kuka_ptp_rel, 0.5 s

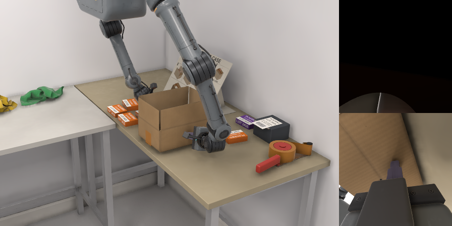R joints 12 40 -73 52 -27 60 100, 242 -206 66, 11 96 -27, -26 -24 -94, 0. L joints 23 24 -103 53 13 53 -151, 239 10 74, -3 -99 -16, 100 -3 -1, 94. Torso joints 735. Base. Camera -787 -1671 972, 49 77 -41, 85 -53 1

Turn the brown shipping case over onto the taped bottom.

R: PTP_REL {A1 0.78, A2 -1.70, A3 -1.30, A4 -3.36, A5 0.27, A6 1.65, A7 -0.33}
R: GRIP(0.4)
L: PTP_REL {A1 -0.74, A2 -1.55, A3 0.44, A4 -3.16, A5 0.08, A6 1.54, A7 0.00}
